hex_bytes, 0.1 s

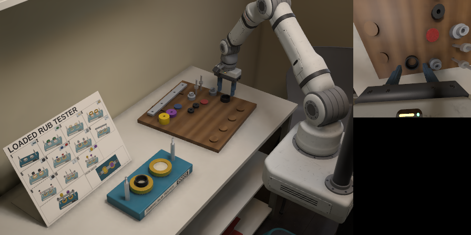R 230 1134 1780, 0 100 1, -81 -1 59, 56. Base. Camera 1203, 0 58 81, 100 -1 0

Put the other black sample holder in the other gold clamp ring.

8037FC8358008008007E1800800800
